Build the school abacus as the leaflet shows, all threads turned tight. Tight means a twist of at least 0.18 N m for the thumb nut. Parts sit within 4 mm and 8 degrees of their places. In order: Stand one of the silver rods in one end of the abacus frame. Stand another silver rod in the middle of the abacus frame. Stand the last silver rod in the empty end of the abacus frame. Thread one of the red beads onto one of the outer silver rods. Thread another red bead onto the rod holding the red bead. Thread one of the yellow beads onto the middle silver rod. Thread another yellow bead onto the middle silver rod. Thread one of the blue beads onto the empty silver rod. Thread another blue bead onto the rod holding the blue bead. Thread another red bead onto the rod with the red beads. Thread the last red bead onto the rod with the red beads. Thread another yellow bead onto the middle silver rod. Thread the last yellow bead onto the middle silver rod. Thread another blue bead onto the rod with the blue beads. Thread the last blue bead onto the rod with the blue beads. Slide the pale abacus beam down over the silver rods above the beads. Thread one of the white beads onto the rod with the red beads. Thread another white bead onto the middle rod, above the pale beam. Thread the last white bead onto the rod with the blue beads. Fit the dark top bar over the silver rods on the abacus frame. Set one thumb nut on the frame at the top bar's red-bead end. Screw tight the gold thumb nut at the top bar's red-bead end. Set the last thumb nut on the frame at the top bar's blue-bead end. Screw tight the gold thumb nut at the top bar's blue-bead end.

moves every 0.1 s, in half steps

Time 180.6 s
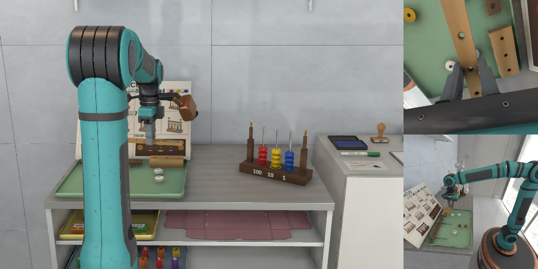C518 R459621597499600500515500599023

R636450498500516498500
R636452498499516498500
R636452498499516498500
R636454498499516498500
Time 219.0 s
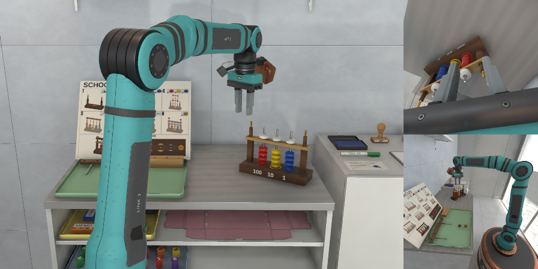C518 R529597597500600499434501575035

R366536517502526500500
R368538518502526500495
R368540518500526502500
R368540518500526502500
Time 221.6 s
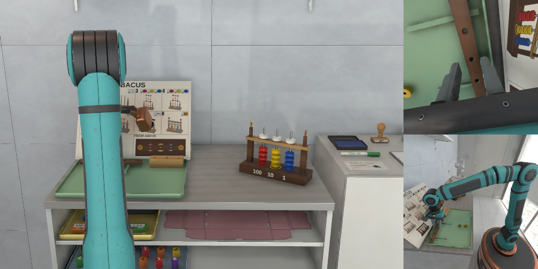C518 R418638613500600500499500600030

hold
R505496497
hold
hold
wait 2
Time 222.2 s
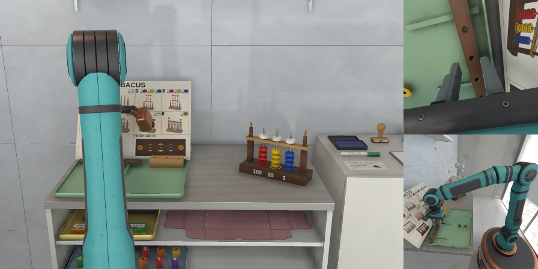C518 R418638613500600500499500600030

R502508499
R502520499
R502532499
R500538498
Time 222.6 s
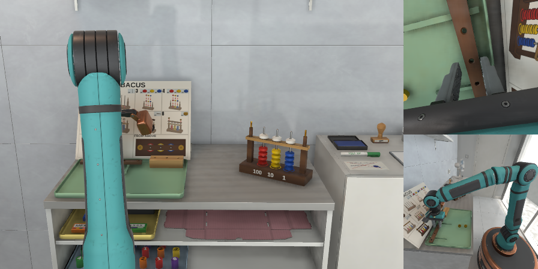C518 R419642613500600500499500600030

R500534498
R500528498
R500516498
hold
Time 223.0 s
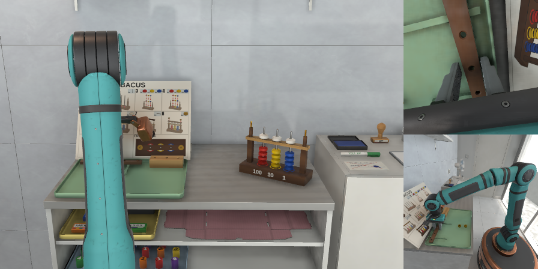C518 R419647613500600500499500600030

hold
hold
R502498499500502500469
hold
hold
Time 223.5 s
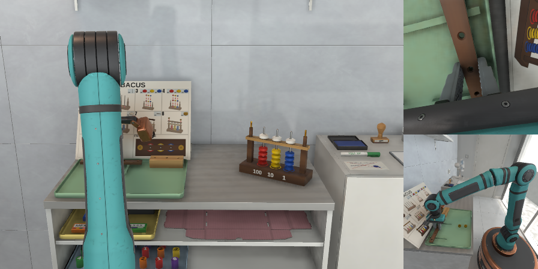C518 R419647613500600500500500600023

hold
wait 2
R502476499
R507452498
R526422494502502500500
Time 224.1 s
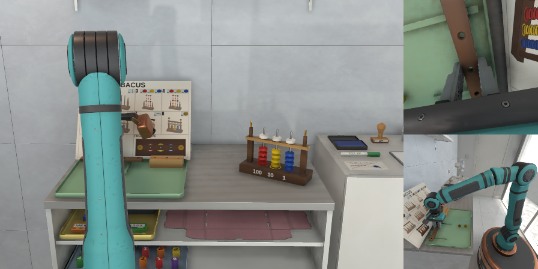C518 R419643613500600500500500600023

R549408491500504500500
R577406488500508500500
R598414487500512500500
R611424484500514500500
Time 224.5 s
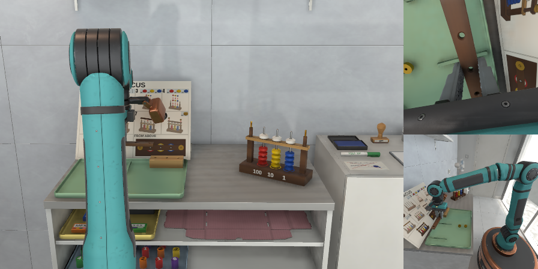C518 R432628612500600500505500600023

R617432483500514498500
R623438484500514498500
R625444483500514498500
R627450483500516500500
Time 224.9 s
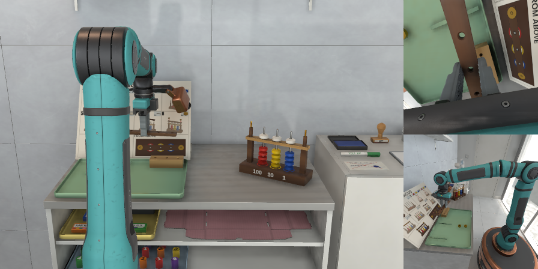C518 R453618609500600500514500599023

R628452481500516500500
R630454482500516498500
R630458482499514498500
R630460482499514498500
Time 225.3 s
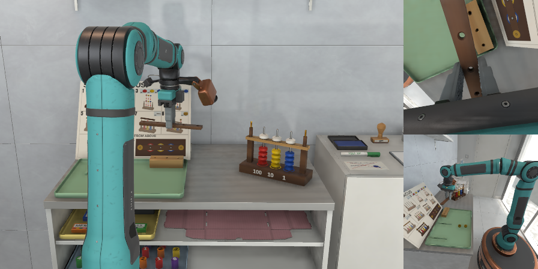C518 R475610607500600500523500597023

R630464482498514500500
R632464482500516500500
R632468482500516498500
R632468482500516498500
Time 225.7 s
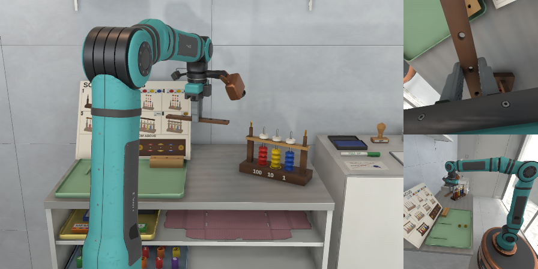C518 R497605604499600500532500595023

R632472482500514498500
R634474483500514498500
R634478483500514498500
R634480483500514498500
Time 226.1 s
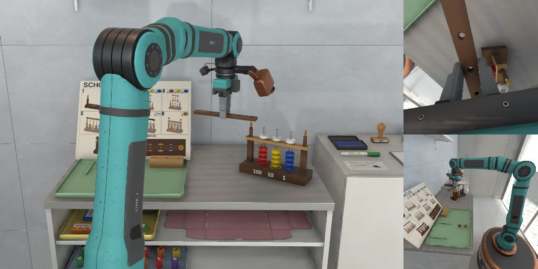C518 R520600601500600500540500592023

R634484483498514500500
R634488483498514500500
R632492482500514500500
R630502482500512498500
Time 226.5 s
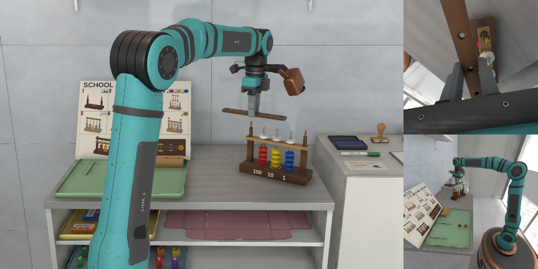C518 R543599599499600500547501588023

R624510482500510498500
R598520487
R568526490
R534520494
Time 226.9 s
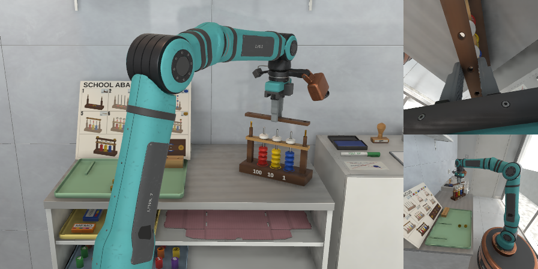C518 R560603597499600500550501587023

hold
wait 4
R496496499
R494496499
hold
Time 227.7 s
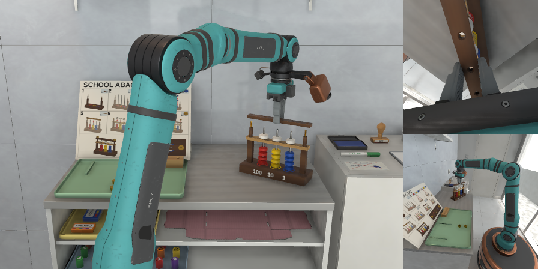C518 R560604597500600500550500587023

hold
hold
R496506499
R496512499
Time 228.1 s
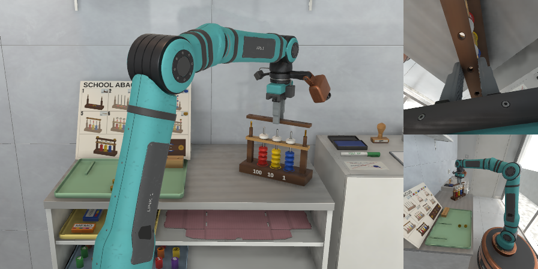C518 R560604597500600500550500587023

R496516499
R498516500
R499516498
R499516498
